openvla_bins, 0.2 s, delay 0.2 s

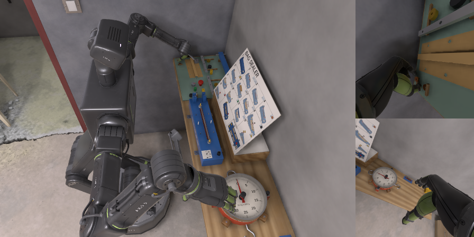R 79 210 685, -3 62 78, 100 -3 5, 96, tips 15 -12 123, 21 106 124, 4 106 125, -13 107 122, -28 104 102. L 23 -392 1684, -42 35 84, -53 66 -54, 14, tips 15 -27 125, 15 -67 125, 7 -43 74, -10 -41 66, -21 -39 59. Base. Camera 1095, 3 -62 -79

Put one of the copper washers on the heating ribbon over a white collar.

128 128 128 128 128 128 255 128 128 128 128 128 128 128 128 128 128 128 128 128 128 128 128 128 128 128 128 128 13 128 122 128 128 131 128 128 128 128 128 128 128 128 128 128 128 128 128
